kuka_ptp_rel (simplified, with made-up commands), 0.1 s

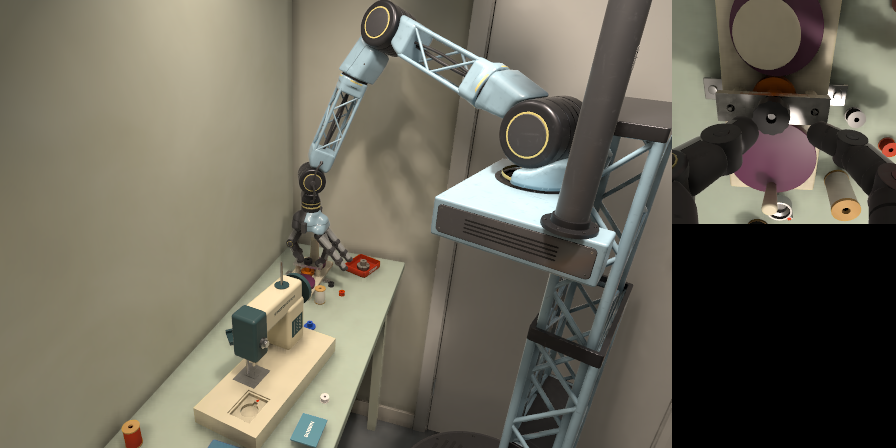R joints 15 66 19 102 125 -21 25, 686 7 80, 1 0 -100, -93 -35 -1, 38, tips 0 -32 176, 30 123 158, 0 29 178, -30 124 157. Torso joints 766. Camera -188 999 817, 56 -72 -42, -78 -63 3

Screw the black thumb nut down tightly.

PTP_REL {A1 0.83, A2 -0.06, A3 0.12, A4 0.01, A5 -0.11, A6 -0.09, A7 -0.67}
GRIP(37.4)
